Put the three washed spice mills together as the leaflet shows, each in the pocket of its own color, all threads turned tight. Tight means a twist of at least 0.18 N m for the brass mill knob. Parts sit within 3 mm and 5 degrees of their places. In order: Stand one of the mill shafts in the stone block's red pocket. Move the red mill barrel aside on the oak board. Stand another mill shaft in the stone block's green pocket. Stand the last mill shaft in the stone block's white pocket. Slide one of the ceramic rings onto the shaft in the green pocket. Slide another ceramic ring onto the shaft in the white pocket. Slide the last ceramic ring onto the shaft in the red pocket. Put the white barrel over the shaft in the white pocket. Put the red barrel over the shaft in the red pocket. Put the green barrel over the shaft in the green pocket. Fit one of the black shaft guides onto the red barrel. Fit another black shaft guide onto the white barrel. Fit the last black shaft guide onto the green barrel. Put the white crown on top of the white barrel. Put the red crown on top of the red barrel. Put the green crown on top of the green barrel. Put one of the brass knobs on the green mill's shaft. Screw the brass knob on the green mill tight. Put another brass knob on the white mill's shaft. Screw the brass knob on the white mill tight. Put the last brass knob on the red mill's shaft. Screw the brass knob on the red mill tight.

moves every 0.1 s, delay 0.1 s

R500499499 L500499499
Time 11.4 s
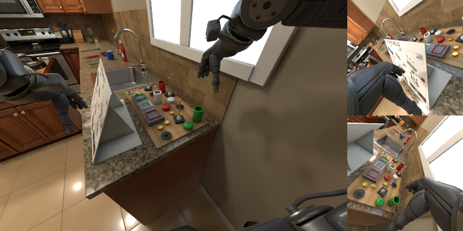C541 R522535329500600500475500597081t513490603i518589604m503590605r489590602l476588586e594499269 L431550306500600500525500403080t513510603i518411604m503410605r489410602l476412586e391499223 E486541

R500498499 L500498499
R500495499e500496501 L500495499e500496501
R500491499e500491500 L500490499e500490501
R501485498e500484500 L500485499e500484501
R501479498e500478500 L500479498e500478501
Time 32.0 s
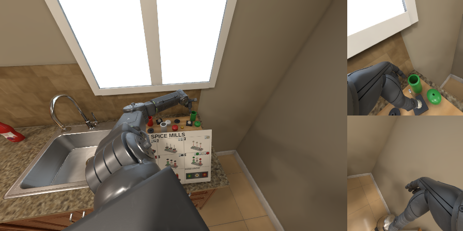C542 R603535233500600500585500553081t513490603i518589604m503590605r489590602l476588586e568498146 L528632414534594495485500401039t512496605i513425606m505464563r492466556l482467550e455582341 E558542

L498498499e500475509
Le501477507
Le502479506
Le504481506
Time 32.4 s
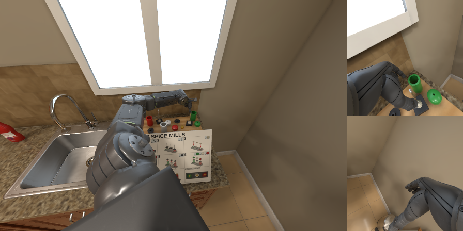C542 R603535233500600500585500553081t513490603i518589604m503590605r489590602l476588586e568498146 L528632414534594495485500401039t512496605i513425606m505464563r492466556l482467550e454574344 E558542

Le504482505
Le505483505
hold
Le504490503
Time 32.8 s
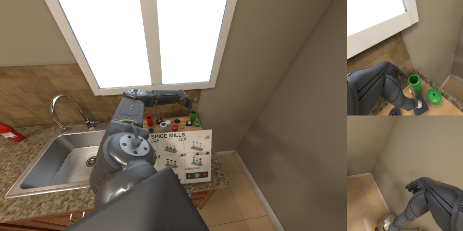C542 R603535233500600500585500553081t513490603i518589604m503590605r489590602l476588586e568498146 L528632414534594495485500401039t512496605i513425606m505464563r492466556l482467550e455568346 E558542

hold
hold
hold
hold
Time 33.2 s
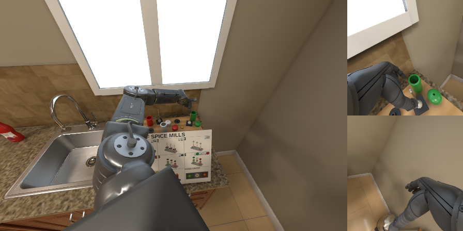C542 R603535233500600500585500553081t513490603i518589604m503590605r489590602l476588586e568498146 L528632414534594495485500401039t512496605i513425606m505464563r492466556l482467550e456565347 E558542

hold
L499507498
L499516498
L499532498
L499544499
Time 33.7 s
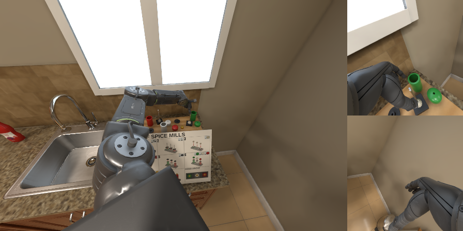C542 R603535233500600500585500553081t513490603i518589604m503590605r489590602l476588586e568498146 L528635414534594495485500401039t512496605i513425606m505464563r492466556l482467550e457566347 E558542

L499554499
L499559499
L499558498
L499554498
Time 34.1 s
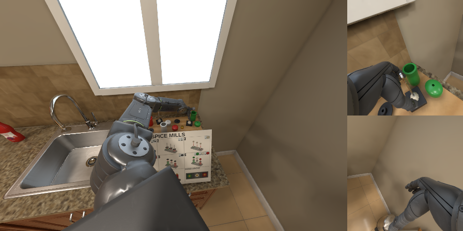C542 R603535233500600500585500553081t513490603i518589604m503590605r489590602l476588586e568498146 L528652415534594494485499401039t512496605i513425606m505464563r492466556l482467550e463573346 E558542

L499543498
L499531499
L499518499
hold
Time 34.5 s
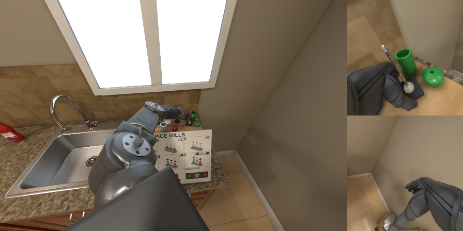C542 R603535233500600500585500553081t513490603i518589604m503590605r489590602l476588586e568498146 L528666414534594494485500401039t512496605i513425606m505464563r492466556l482467550e471583343 E558542

hold
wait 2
Lt501497500i500502500
Lt501495500i500504500
hold
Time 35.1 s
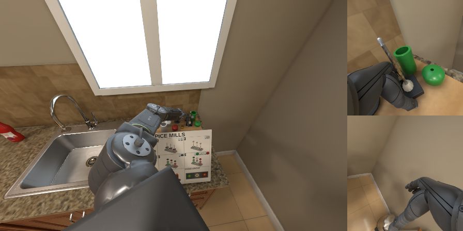C542 R603535233500600500585500553081t513490603i518589604m503590605r489590602l476588586e568498146 L528667415534594495485500401038t512496605i513426606m505464563r492466556l482467550e473585342 E558542

Lt500496500i500504500
Lt500496500i500504500
Lt500501500i500500499
Lt500492500i500509500m500500499r500500499l500500499
Lt501482498i502518498m500500497r500500497l500500498
Lt501475496i502524496l501500498
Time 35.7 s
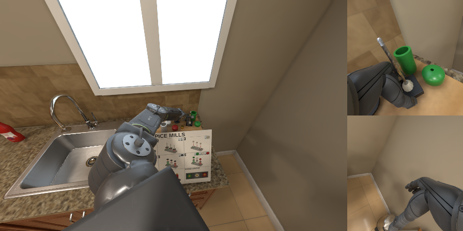C542 R603535233500600500585500553081t513490603i518589604m503590605r489590602l476588586e568498146 L528667415534594495485500401031t513491605i512431605m505464562r492466555l482467549e473585342 E558542

Lm500500497l501500498
Lt502474495i502525495m500500497r500500498l501499498
Lr500500498
Lm500500497r500500498l500500498
Lr500500498l500500498
hold
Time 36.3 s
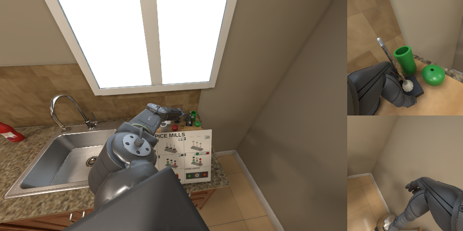C542 R603535233500600500585500553081t513490603i518589604m503590605r489590602l476588586e568498146 L528667415534594495485500401030t513490605i512432605m505463556r492466551l482466546e473585342 E558542

L499495498500501500500m500500498r500500498l500500498
L499487498500503500500
L499477497500507500500
L498468494500512500500m500499498r500499499l500499499
L495467488500517500500
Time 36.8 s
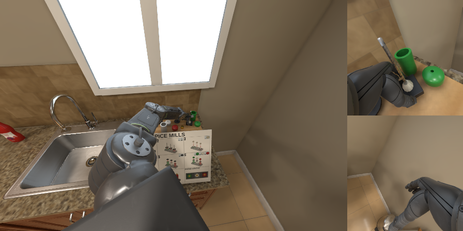C542 R603535233500600500585500553081t513490603i518589604m503590605r489590602l476588586e567498146 L527665414534594494482500402030t513490605i512431605m505463554r492467549l482466544e471583343 E558542

L492474482500521500500
L490484476500524500500
L489492473500525500500r500499499
L489495472500526500500
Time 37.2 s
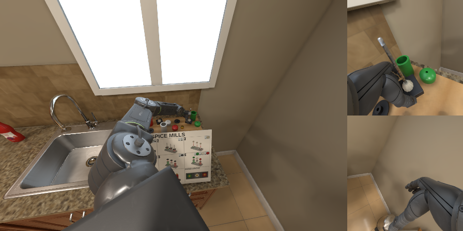C542 R603535233500600500585500553081t513490603i518589604m503590605r489590602l476588586e568498146 L526657410531594487463500407030t513490605i512431605m505462553r492466548l482465543e462578344 E558542

L488496472500526500500
L488497473500526499500
L489497472500526499500
L488497472500525499500e488499498
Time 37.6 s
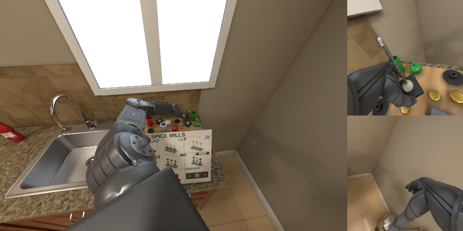C542 R603535233500600500585500553081t513490603i518589604m503590605r489590602l476588586e568498146 L522656402526594479439500421030t513490605i512431605m505462553r492465547l482465543e454578343 E558542

L489497472500525500500
L488498472500525500500
L489498472499525500500
L488498472499525500500
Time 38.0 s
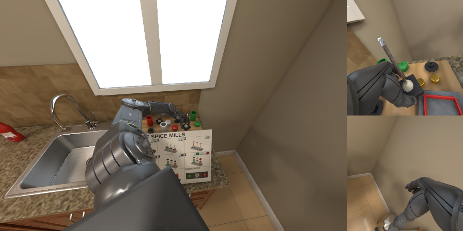C542 R603535233500600500585500553081t513490603i518589604m503590605r489590602l476588586e568498146 L518655393519594473419500441030t513490605i512431605m505462553r492465547l482465543e450577342 E558542

L489498472499525500500
L489498473500525500500
L489498473500525500500
L490498476500522500500
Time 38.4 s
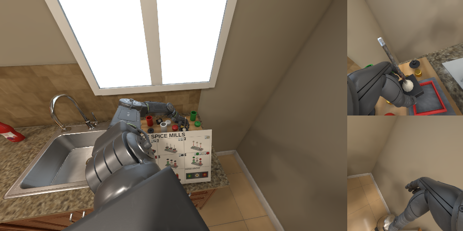C542 R603535233500600500585500553081t513490603i518589604m503590605r489590602l476588586e568498146 L515655384511594469406500465030t513490605i512431605m505462553r492465547l482465543e448577341 E558542

L491498479499518500500
L494498485499512500500
L496498491500507500500
hold
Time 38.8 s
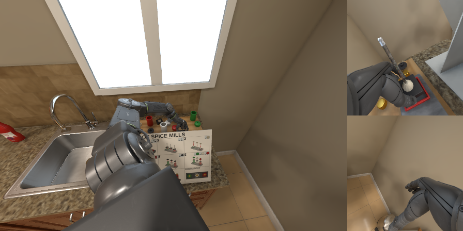C542 R603535233500600500585500553081t513490603i518589604m503590605r489590602l476588586e568498146 L512655378504594467401500486030t513490605i512431605m505462553r492465547l482465543e447577341 E558542

L499498498500501500500
hold
hold
L501503500
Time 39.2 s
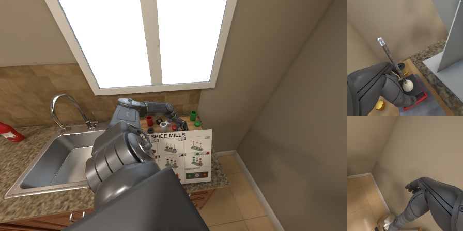C542 R603535233500600500585500553081t513490603i518589604m503590605r489590602l476588586e568498146 L511655377503594466401500489030t513490605i512431605m505462553r492465547l482465543e447577341 E558542

L501508500499499500500
L501511500
L500511499
L500508499
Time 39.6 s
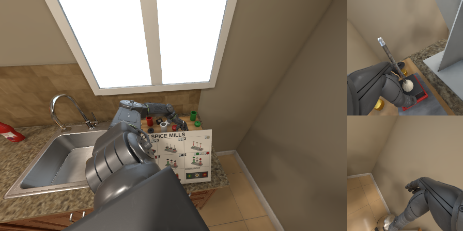C542 R603535233500600500585500553081t513490603i518589604m503590605r489590602l476588586e568498146 L512657377504594465401500488030t513490605i512431605m505462553r492465547l482465543e449579341 E558542

hold
hold
hold
hold
Lt500487499i501513499
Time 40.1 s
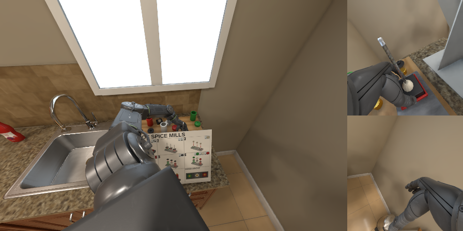C542 R603535233500600500585500553081t513490603i518589604m503590605r489590602l476588586e568498146 L512659378504594465401500488030t513490605i512431605m505462553r492465547l482465543e450581341 E558542

Lt500501500i500501500
Li500499500
Lt500501500i500499500
Lt500501500i500498500
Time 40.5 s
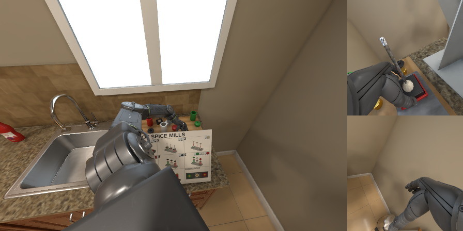C542 R603535233500600500585500553081t513490603i518589604m503590605r489590602l476588586e568498146 L512659377504594465401499488033t513492605i512430605m505462553r492465547l482465543e450581341 E558542

Lt500502500i500498500
L499499498t500503500i500496500
Lt500503500i500498500m500501503r500500501l500501502
Lm500500505r500501505l500502504
Lm500500506l500501503
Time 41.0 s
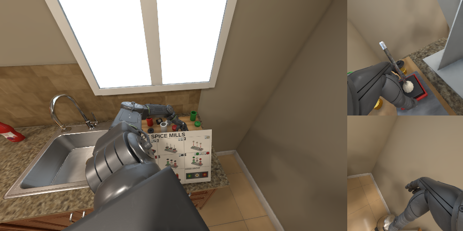C542 R603535233500600500585500553081t513490603i518589604m503590605r489590602l476588586e568498146 L511659377504594465401499488038t512495605i512426606m505463554r492465548l482466544e450580341 E558542

Lt500499500m500500505
Lt500499500m500500504r500500502l500500501
Lm500500503
Lm500500502r500500502l500500501
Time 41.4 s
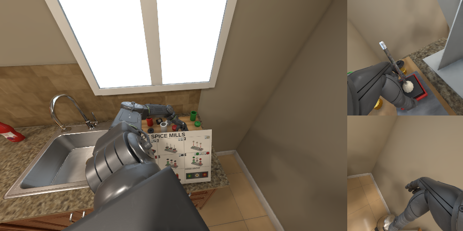C542 R603535233500600500585500553081t513490603i518589604m503590605r489590602l476588586e568498146 L511659377504594465401499488038t512495605i512426605m505463561r492466553l482467547e450580341 E558542

Lr500500503l501500503
hold
L500499499
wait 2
L500499499
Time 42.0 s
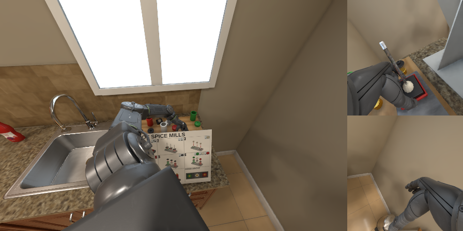C542 R603535233500600500585500553081t513490603i518589604m503590605r489590602l476588586e568498146 L512659378504594465401499488037t512495605i512426605m505463562r492466556l482467550e450580341 E558542

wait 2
L500491499
L498484500
L491479503501497500500
L482480508501493500500
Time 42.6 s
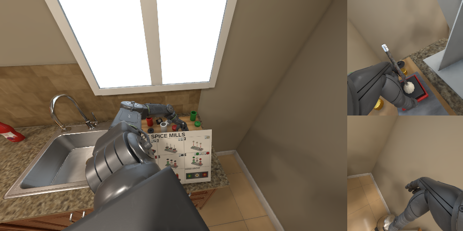C542 R603535233500600500585500553081t513490603i518589604m503590605r489590602l476588586e568498146 L512657378504594466401499488037t512495605i512426605m505463562r492466556l482467550e449579341 E558542

L468481515502487500500
L456482522503482500500
L447481527503479501500
L445481528503478501500
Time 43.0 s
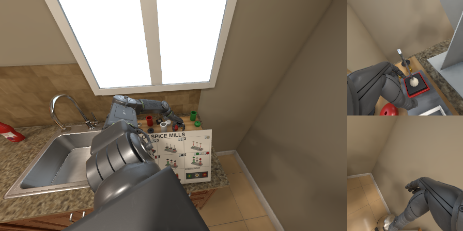C542 R603535233500600500585500553081t513490603i518589604m503590605r489590602l476588586e568498146 L504651382507594468403500477037t512495605i512426605m505463562r492466556l482467550e442572341 E558542

L455485523503482501500
L470489515502487501500
L482493509501492501500
L487495505501495501500
